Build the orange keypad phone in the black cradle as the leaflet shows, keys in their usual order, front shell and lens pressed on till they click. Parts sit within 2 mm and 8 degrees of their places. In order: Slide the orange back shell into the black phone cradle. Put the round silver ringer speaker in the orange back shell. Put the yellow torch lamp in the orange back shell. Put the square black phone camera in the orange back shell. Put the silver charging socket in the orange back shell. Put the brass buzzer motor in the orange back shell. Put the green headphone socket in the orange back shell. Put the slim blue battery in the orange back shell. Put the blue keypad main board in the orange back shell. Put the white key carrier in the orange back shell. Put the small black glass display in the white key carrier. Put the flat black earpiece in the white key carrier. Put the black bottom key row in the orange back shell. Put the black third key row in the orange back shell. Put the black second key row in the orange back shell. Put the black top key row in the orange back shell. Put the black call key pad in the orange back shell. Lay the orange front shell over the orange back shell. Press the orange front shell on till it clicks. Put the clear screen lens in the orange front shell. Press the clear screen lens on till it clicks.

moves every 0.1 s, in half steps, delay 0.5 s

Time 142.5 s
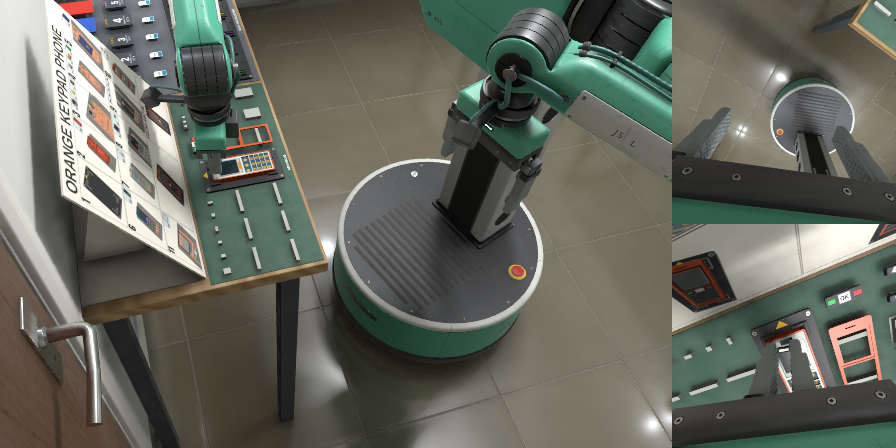C553 R463718437500600501487499599013e448639526 L561665391500600499439500579110e641627348

hold
R502498502
hold
hold
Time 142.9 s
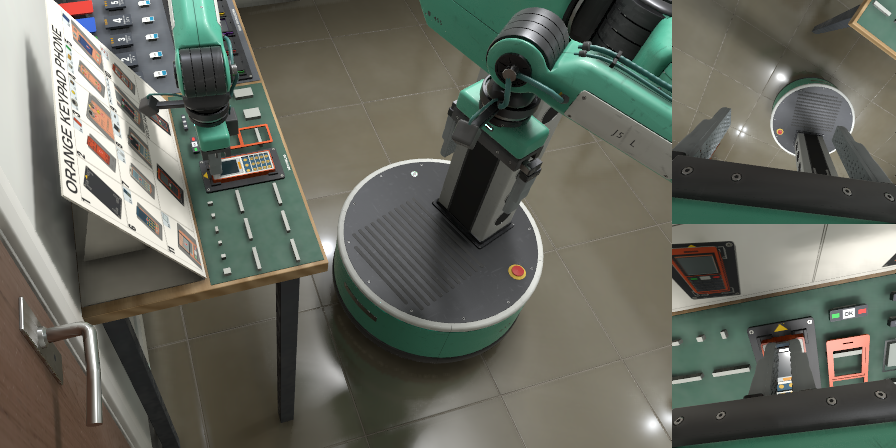C553 R463719438500600501471499596013e447640527 L561665391500600499439500579110e641627348

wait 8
R502500502
hold
R502500502
hold
hold
hold
hold
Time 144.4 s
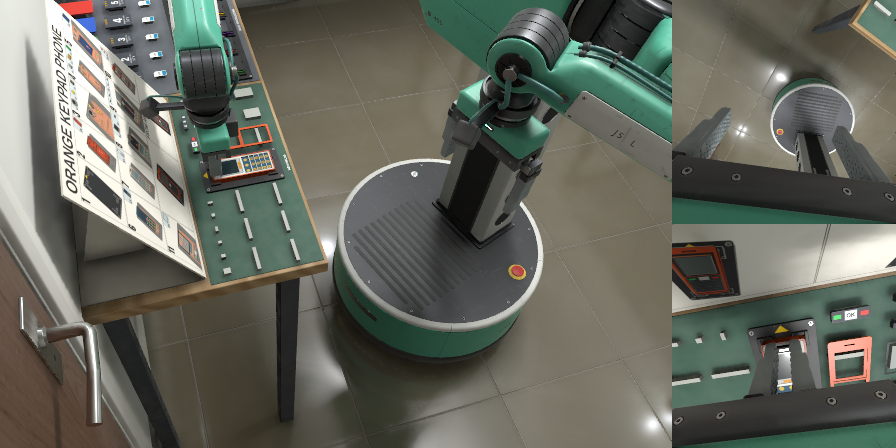C553 R463720438500600501471499596013e447641527 L561665391500600499439500579110e641627348

hold
hold
hold
R499498504
hold
hold
R502498500
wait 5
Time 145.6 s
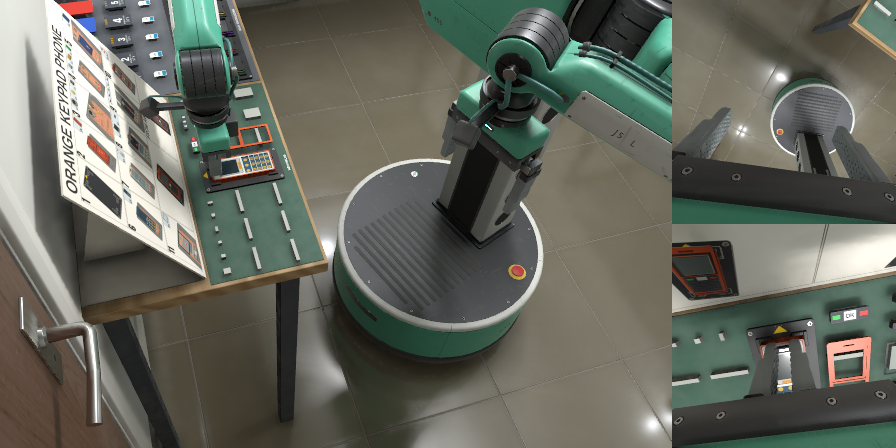C553 R463720438500600501471499596013e447641527 L561665391500600499439500579110e641627348

hold
hold
hold
R499496504
R500498502
hold
R502500500
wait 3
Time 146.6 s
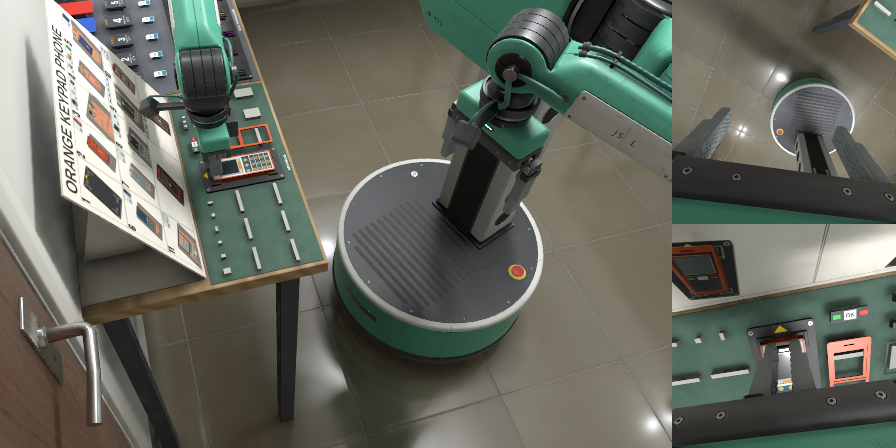C553 R463720438500600501471499596013e447641527 L561665391500600499439500579110e641627348

hold
hold
hold
R502498502500500500505
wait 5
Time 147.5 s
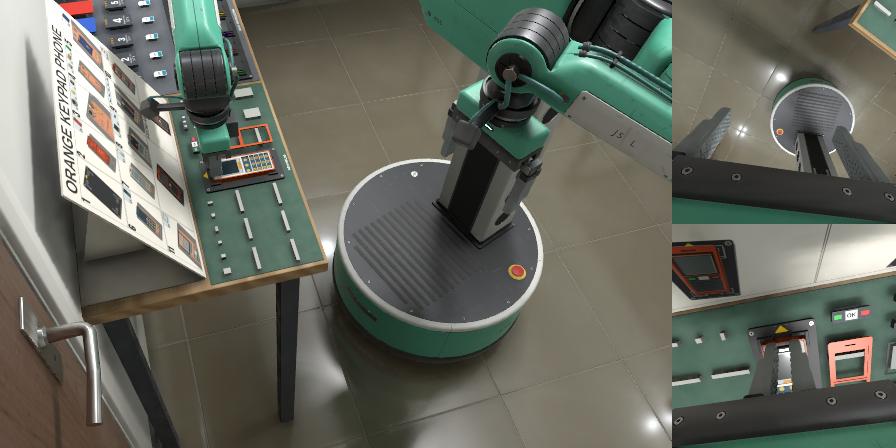C553 R463720438500600501471499596013e448641527 L561665391500600499439500579110e641627348

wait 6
R501488506
R498480512500500500529
R487482532
R477490555
R470496574
R466498584e495494578
R465500590e501492583
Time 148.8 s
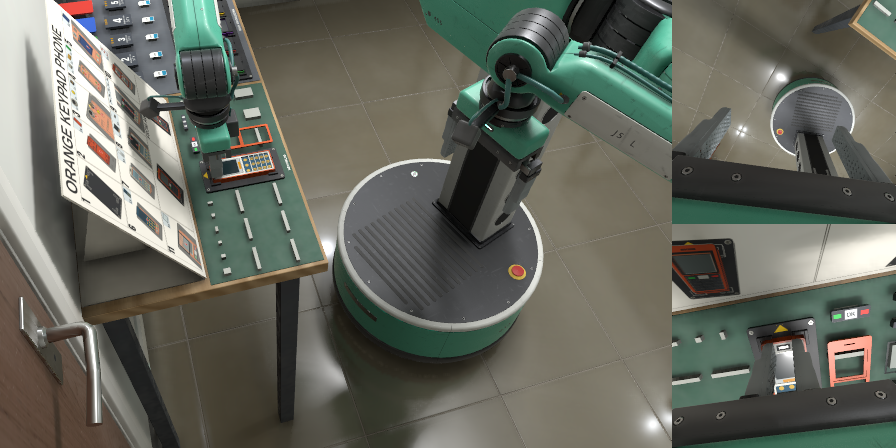C553 R463720438500600501471499596018e447640527 L560665391500600499439500579110e641627348

R467502588
R474512573
R479514551
R489520529
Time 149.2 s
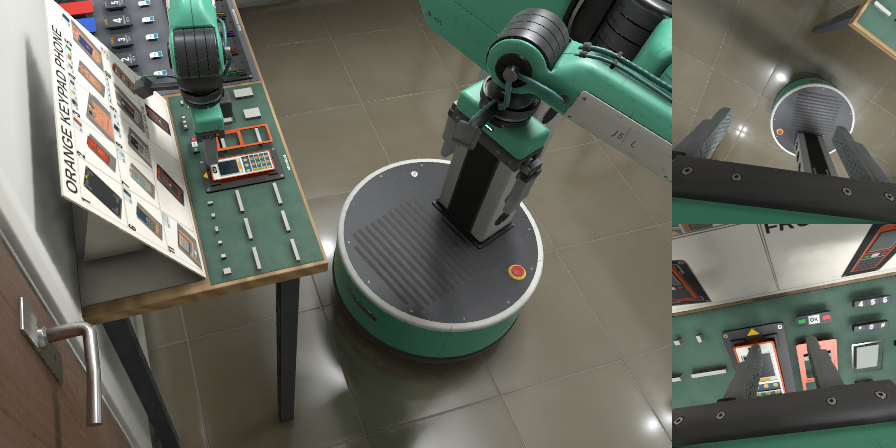C553 R459717448500600501471499596047e446639538 L561665391500600499439500579110e641627348

R496516510
hold
hold
hold
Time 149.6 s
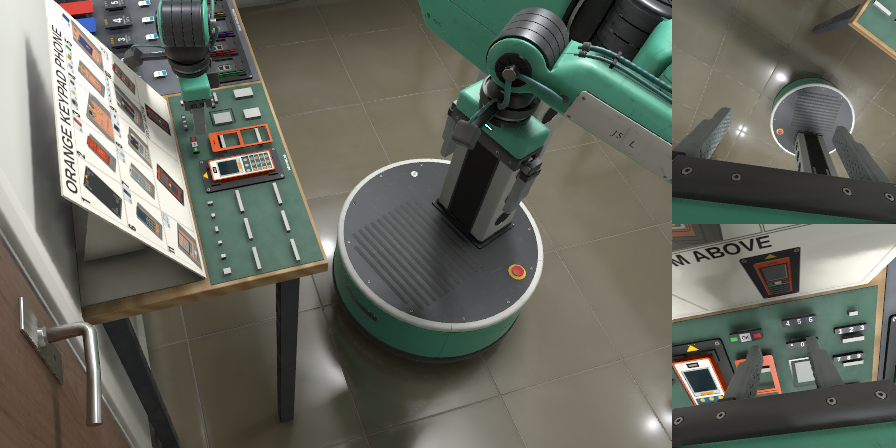C553 R451718466500600500471500596047e447638556 L560664391500600499439500579110e641628348

hold
hold
hold
hold
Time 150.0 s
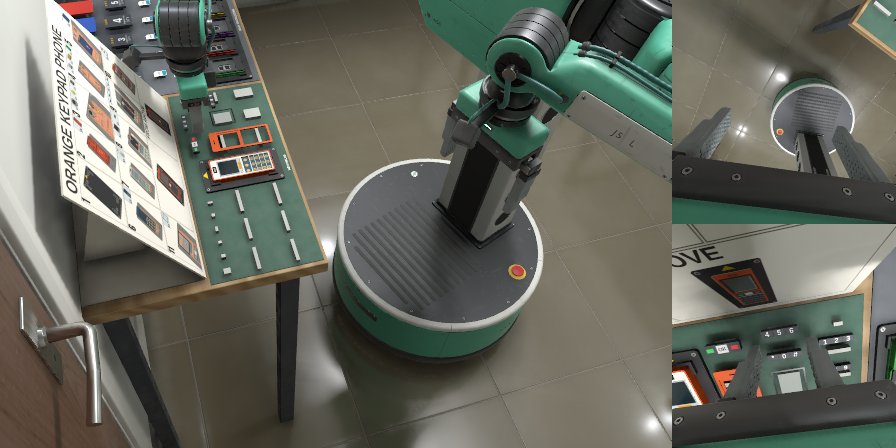C553 R450722469500600501471499596047e447640559 L560665391500600499439501579110e640628348

R502498500
hold
hold
R502500500
hold
R502498500500500500488
hold
R502498500
R502502500
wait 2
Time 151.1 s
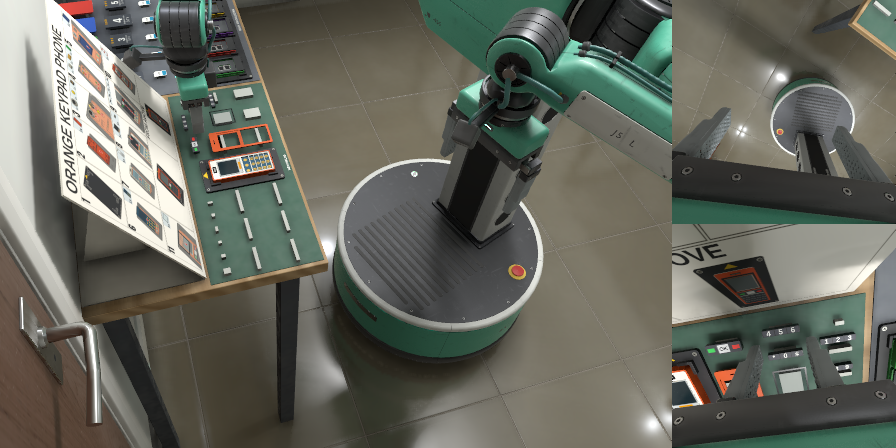C553 R450722469500600501471499596047e447640558 L560665391500600499439501579110e640628348

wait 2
R502490502
R504480499
R523476485
R543478471
R559486459e494490450
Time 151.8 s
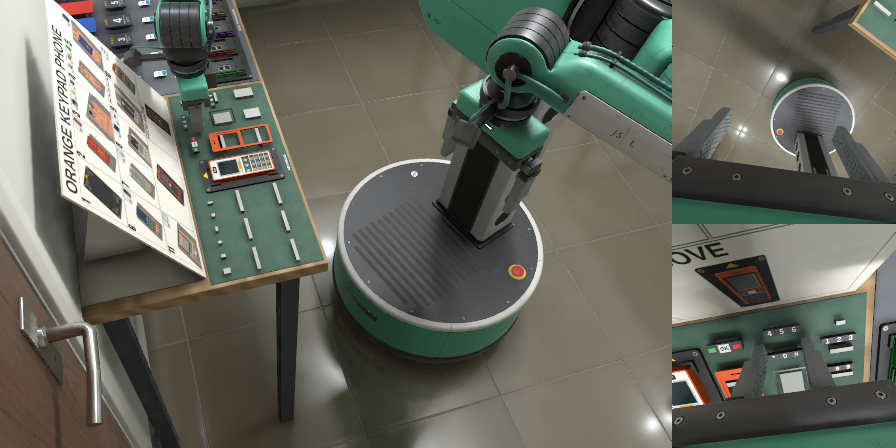C553 R450722469500600501471499596037e447640558 L560665391500600499439501579110e640628348

R569492452
R575498449
R577502450
R573498449
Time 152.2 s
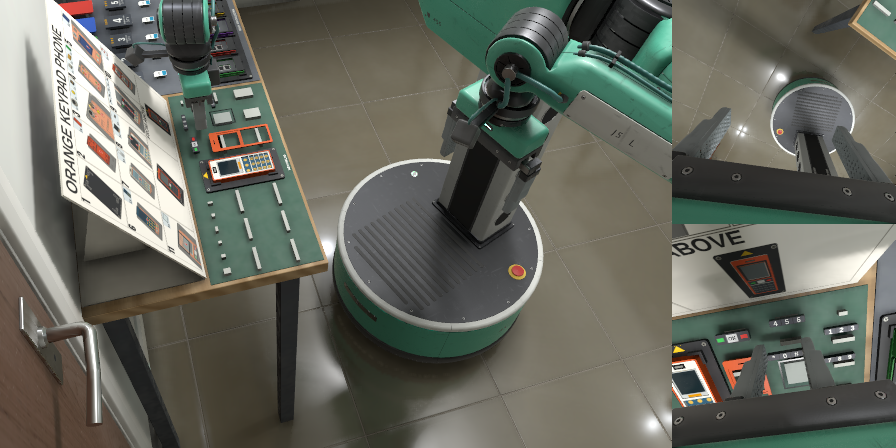C553 R453718467500600501471499596037e447639557 L560664391500600499439501579110e640628348

R573498451e506498426
R561500459500500502500
R548502467
R527508484
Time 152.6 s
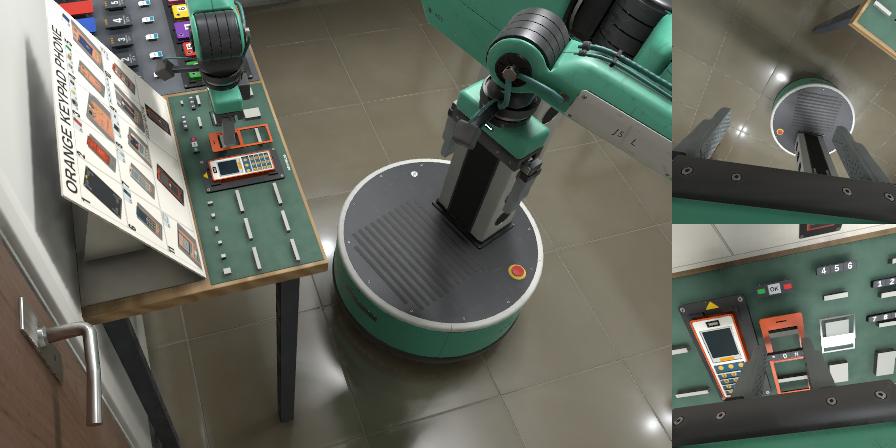C553 R468717456500600501471499596037e446638545 L561665391500600499439501579110e641626348

R511512496
hold
hold
hold
